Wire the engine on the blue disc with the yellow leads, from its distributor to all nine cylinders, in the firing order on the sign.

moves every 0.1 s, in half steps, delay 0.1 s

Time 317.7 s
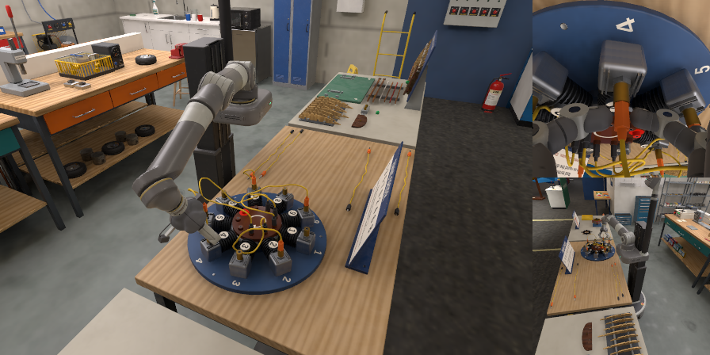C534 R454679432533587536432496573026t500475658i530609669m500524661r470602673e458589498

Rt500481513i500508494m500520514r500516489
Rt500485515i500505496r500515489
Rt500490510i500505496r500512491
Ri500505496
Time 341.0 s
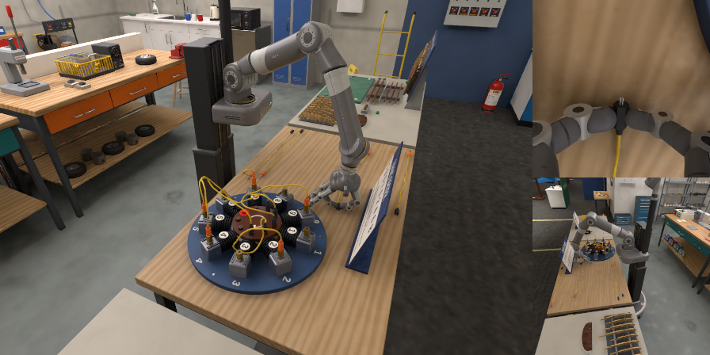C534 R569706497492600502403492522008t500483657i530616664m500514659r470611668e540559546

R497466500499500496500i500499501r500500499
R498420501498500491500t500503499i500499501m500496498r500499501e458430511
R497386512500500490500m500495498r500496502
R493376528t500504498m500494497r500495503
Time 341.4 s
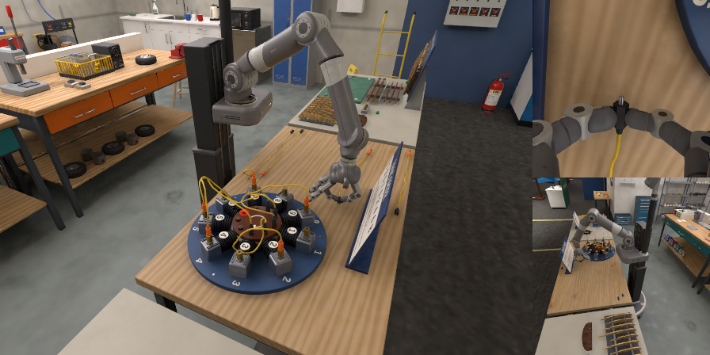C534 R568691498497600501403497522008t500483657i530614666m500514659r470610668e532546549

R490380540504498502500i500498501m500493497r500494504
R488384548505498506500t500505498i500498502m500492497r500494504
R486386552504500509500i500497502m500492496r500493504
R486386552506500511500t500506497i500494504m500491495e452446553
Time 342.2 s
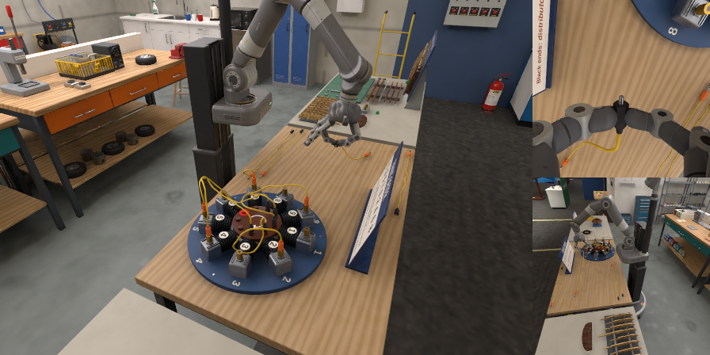C534 R562639520488599506403487521007t500483658i530605672m500514660r470597675e510518574

R486384552508500511500i500496502r500498501
R486386552508500511500
R488386551507498512500
R488384554507498512500i500498501
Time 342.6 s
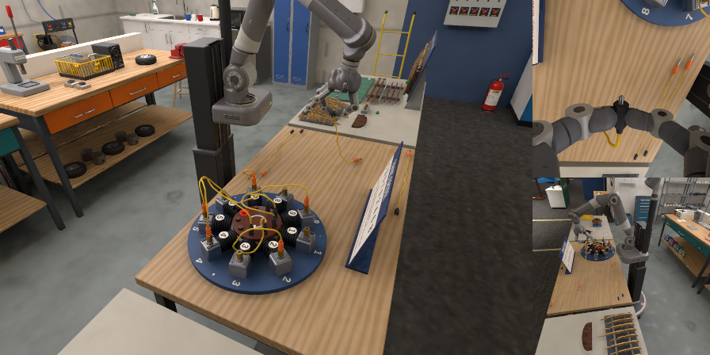C534 R558614531482598510404480519007t500483658i530601674m500514660r470595676e498512581

R486384552506500511500i500497501
R481384549507502512500
R466404525509508513500
R444440489509518513500i500497501
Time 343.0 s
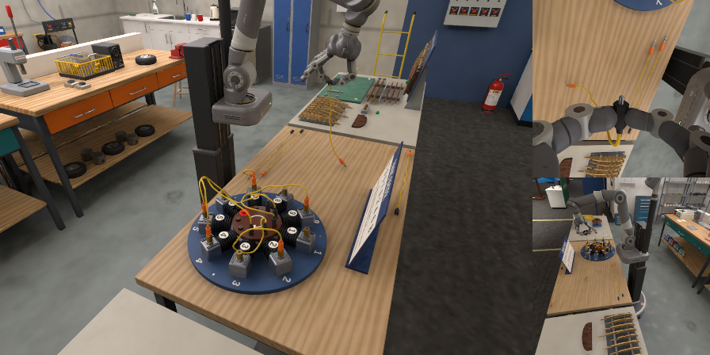C534 R553590541475596515406472521007t500483658i530598675m500514660r470595676e489510585

R439490448507522510500
R452538418502518503500
R470568405499514498500
R480578403495512494500
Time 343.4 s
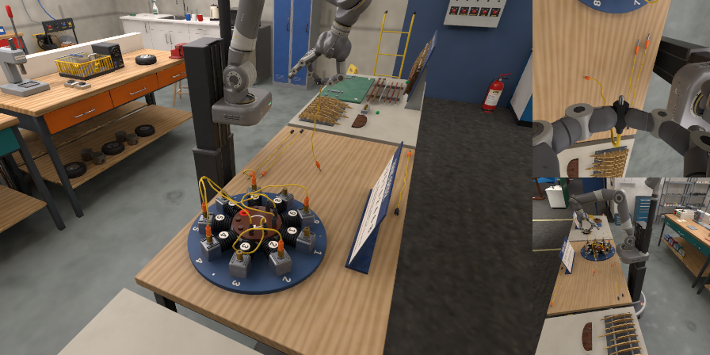C534 R542595525475595521411469533007t500483658i530596676m500514660r470595676e492511580

R480580403491510492500
R480580403490508490500
R482580401490508490500
R484578400490510490500
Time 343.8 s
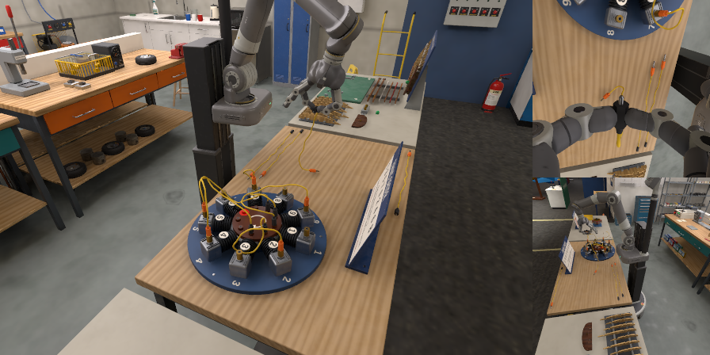C534 R538613504482597517412477541007t500483658i530596676m500514660r470595676e500515571

R483578403490510490500
R483580403488510491500e528532440
R483580403488510491500
R482578401488510491500
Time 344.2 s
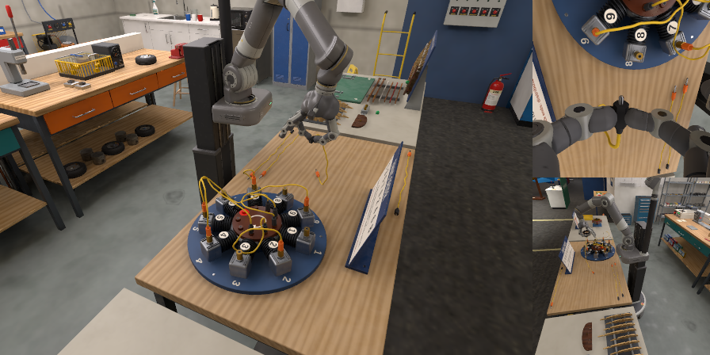C534 R535631482489599513414484549007t500483658i530596676m500514660r470595676e508523557

R484578400488510491500
R483580403488510491500
R484580405488510491500
R484580407488510491500
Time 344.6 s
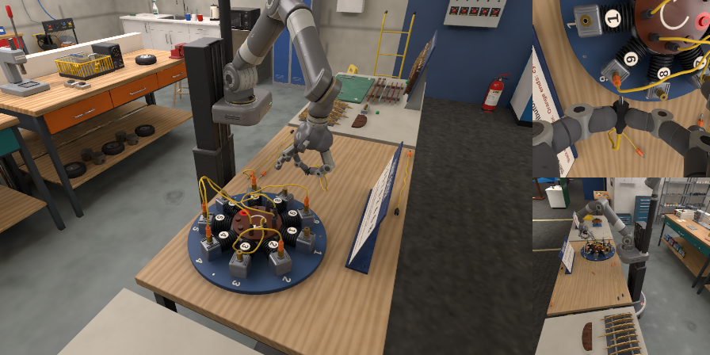C534 R531648461496600507417493556007t500483658i530596676m500514660r470595676e513535542

R484580415490508493500
R487580425491506494500
R491578437492504496500
R491576447e496556451
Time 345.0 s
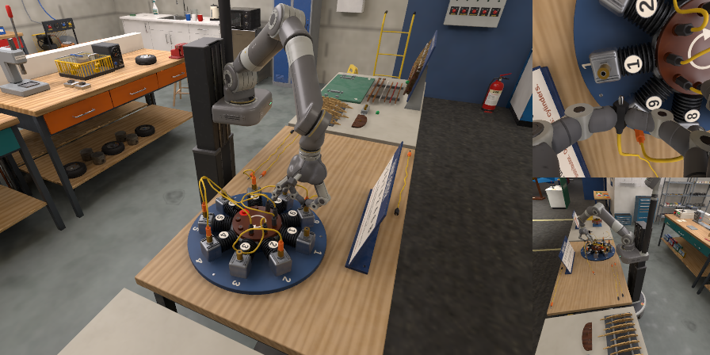C534 R527666444499600502420498560007t500483658i530596676m500514660r470595676e514549528

R492568459496502498500
R495554469
R500536483
R497524490
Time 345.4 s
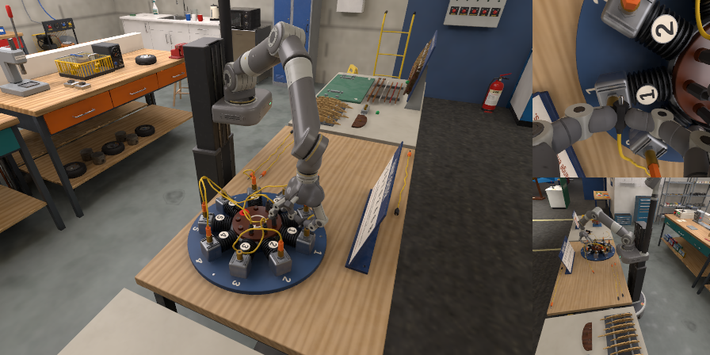C534 R527676438498600502422497562007t500483658i530603672m500514660r470595676e514558521

hold
hold
R492514496
R492518496
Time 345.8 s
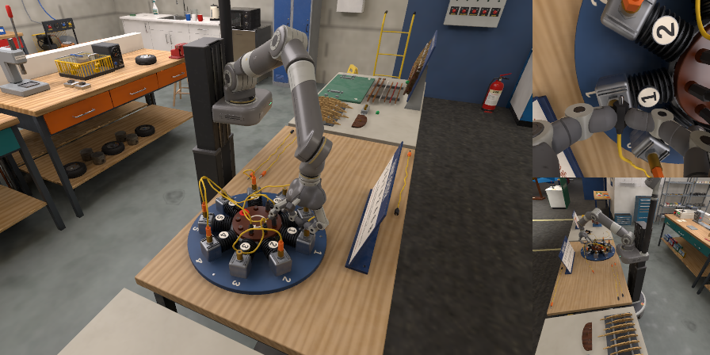C534 R527676438496600502422496563007t500483658i530604671m500514660r470595676e515559521

R494522495495492489500
R494528492493490488500
R491534492492490486500i500492504m500490495
R490538493491490484500
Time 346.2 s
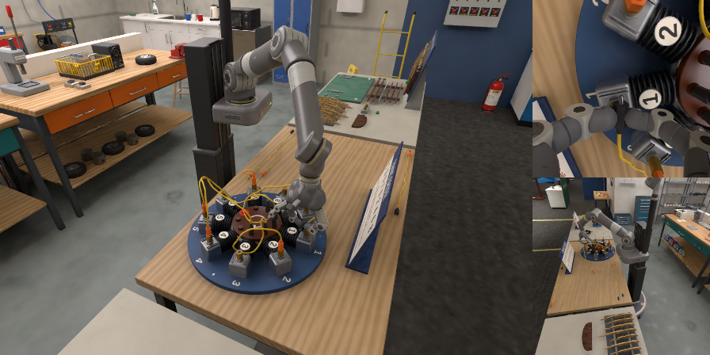C534 R527678437497600501422497562007t500483658i530608669m500514660r470595676e515560521

R490542493i500492505
R488546494i500492505
R486550495i500492505
R486550498i500492505
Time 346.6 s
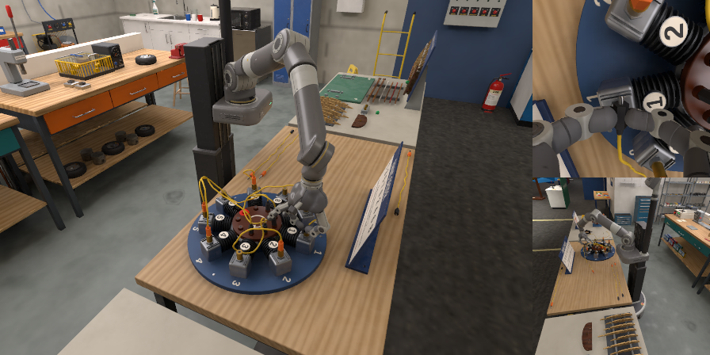C534 R528680437494600500422495562007t500484657i530614665m500514659r470595676e517562521

R486552498495490479500
R486554498i500492505
hold
Rt500505499i500492505
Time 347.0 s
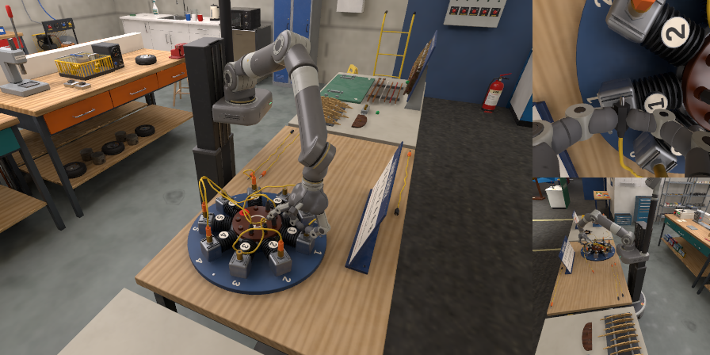C534 R528681436494600500422495562008t500484656i530617662m500516659r470595676e518563520

Rt500505499i500493505m500489496
hold
Ri500494505
hold
R484544502
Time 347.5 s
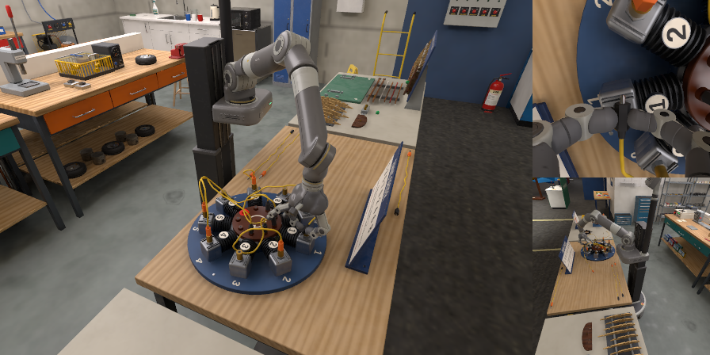C534 R528681436494600500422496563008t500484656i530619661m500516659r470595676e518563520

R482534503
R482520503t500504499m500490497
R481502501t500503500i500495504m500494499r500505498
R480486500i500497503m500494498r500509495
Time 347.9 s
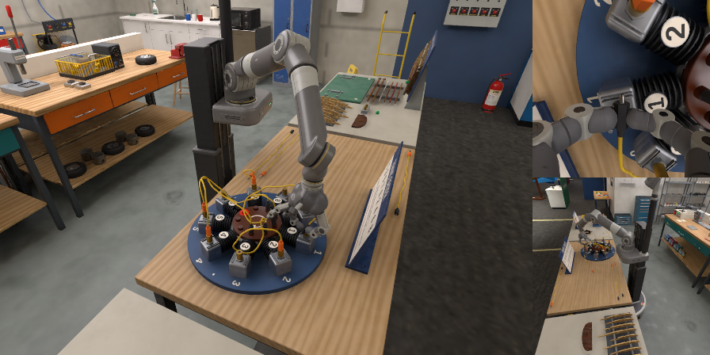C534 R528680437495600501422496562007t500483657i530616662m500514660r470595676e517561521

R482476499i500497502r500509495
R489460498t500504498i500497503m500493497
R501432502i500495504m500492496r500501499
R503414508t500505498i500495504m500491496r500498501
